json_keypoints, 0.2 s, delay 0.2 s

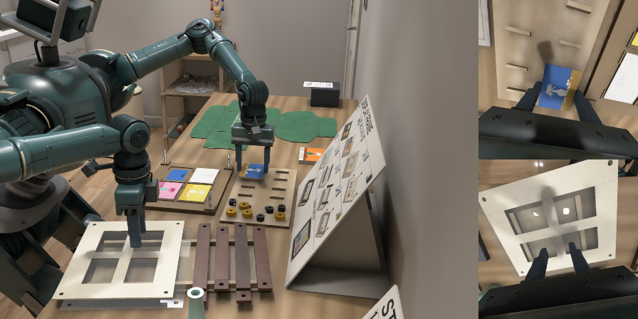R 327 -286 72, 0 0 -100, -18 98 0, 41. L 489 153 30, 0 0 -100, -100 0 0, 63. Base. Camera 660 -1060 588, -16 90 -40, 99 17 0
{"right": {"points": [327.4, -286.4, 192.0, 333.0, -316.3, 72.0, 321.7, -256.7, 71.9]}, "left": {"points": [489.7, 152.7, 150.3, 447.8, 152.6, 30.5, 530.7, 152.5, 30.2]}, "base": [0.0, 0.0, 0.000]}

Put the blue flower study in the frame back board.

{"right": {"points": [327.5, -286.7, 191.8, 333.0, -316.6, 71.8, 321.8, -257.0, 71.8]}, "left": {"points": [479.0, 151.7, 199.8, 443.1, 151.6, 80.0, 514.1, 151.5, 79.7]}, "base": [-0.1, -0.1, 0.000]}
